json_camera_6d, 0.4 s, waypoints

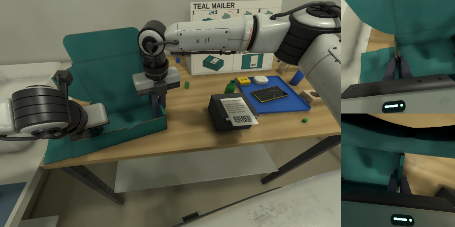R -40 -2 517, 0 66 75, 93 -27 24, 9. L -246 43 465, -20 18 96, 93 -26 24, 19. Base. Head -17 49. Camera 402, 0 -66 -75
{"right": {"position": [-0.040, -0.002, 0.517], "rotation": [-0.355, -0.706, 0.613, 0.935, -0.266, 0.235], "gripper": 0.009}, "left": {"position": [-0.246, 0.043, 0.465], "rotation": [-0.296, -0.948, 0.119, 0.934, -0.261, 0.243], "gripper": 0.019}, "base": [0.000, 0.000, 0.000], "head": [-0.299, 0.851]}

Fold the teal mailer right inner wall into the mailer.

{"right": {"position": [-0.039, 0.008, 0.529], "rotation": [-0.361, -0.695, 0.622, 0.932, -0.267, 0.243], "gripper": 0.007}, "left": {"position": [-0.251, 0.014, 0.404], "rotation": [-0.355, -0.788, 0.503, 0.933, -0.263, 0.246], "gripper": 0.000}, "base": [0.000, 0.000, 0.000], "head": [-0.298, 0.851]}
